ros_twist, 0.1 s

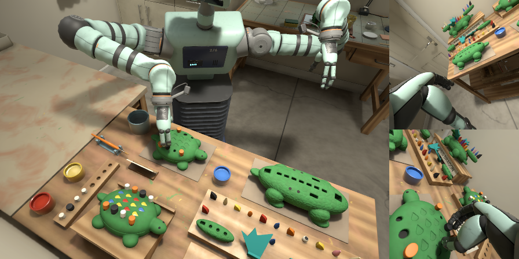R 550 -159 85, 2 1 -100, 100 -8 2, 24, tips 13 20 104, 20 57 104, 5 56 104. L 409 360 206, 0 0 -100, -100 0 0, 81, tips 13 10 103, 18 -89 104, 3 -90 105. Base. Camera 1004 -112 632, -67 6 -74, 7 100 2

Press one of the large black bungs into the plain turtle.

right_twist: {linear: {x: -0.004, y: -0.001, z: 0.005}, angular: {x: 0.00, y: 0.00, z: 0.00}}
right_gripper: {position: 0.027}
right_thumb: {thumb_x: 0.000, thumb_y: 0.000, thumb_z: 0.000}
right_index: {index_x: 0.000, index_y: 0.000, index_z: 0.000}
right_middle: {middle_x: -0.003, middle_y: 0.013, middle_z: 0.005}
left_twist: {linear: {x: 0.000, y: 0.000, z: 0.000}, angular: {x: 0.00, y: 0.00, z: 0.00}}
left_gripper: {position: 0.081}
left_thumb: {thumb_x: 0.000, thumb_y: 0.000, thumb_z: 0.000}
left_index: {index_x: 0.000, index_y: 0.000, index_z: 0.000}
left_middle: {middle_x: 0.000, middle_y: 0.000, middle_z: 0.000}
cmd_vel: {linear: {x: 0.000, y: 0.000}, angular: {z: 0.00}}
